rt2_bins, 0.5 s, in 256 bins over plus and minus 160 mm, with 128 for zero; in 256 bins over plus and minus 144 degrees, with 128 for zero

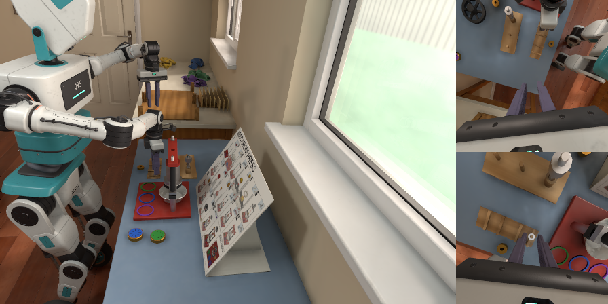R 396 84 40, 0 0 -100, 42 -91 0, 29. L 339 310 268, 0 0 -100, -82 -57 0, 28. Base. Camera 671 -1016 786, 3 87 -49, 100 1 9

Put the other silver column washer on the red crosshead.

0 125 127 114 128 128 128 255 128 128 128 128 128 128 200 128 128 128
